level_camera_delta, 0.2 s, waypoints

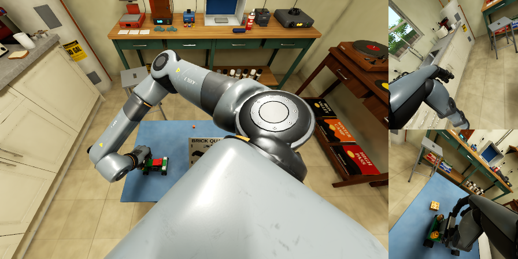R -243 613 211, 2 100 -6, 21 5 98, 14, tips 17 24 108, 26 66 109, 6 45 64, -14 42 56. L -602 306 -146, -1 100 1, 72 1 -69, 96, tips 17 13 122, 29 -106 123, 6 -107 125, -18 -107 121. Base. Head -46 58. Camera 720, 0 85 53, 100 0 0

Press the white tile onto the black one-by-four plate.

R500501500500500500486t502509497i499491496m500500500r500500500 L500500500 B500500500
